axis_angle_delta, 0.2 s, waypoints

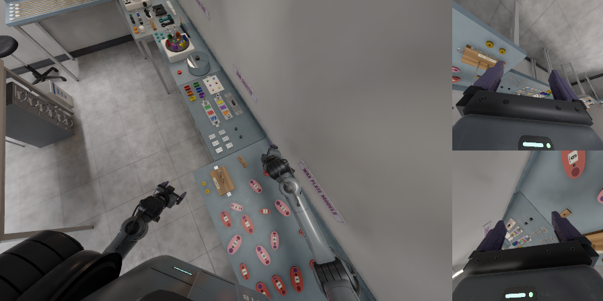R 544 -99 219, 59 11 -80, -81 -3 -59, 94. L 231 291 183, 44 5 -90, 19 97 15, 94. Base. Camera 213 18 984, 34 11 -93, 32 -95 0

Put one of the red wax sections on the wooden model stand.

right position: -0.6 0.4 -0.2; rotation: -0.37 -0.30 0.88 26.8
left position: 0.0 0.0 0.0
base: 0.0 0.0 0.0
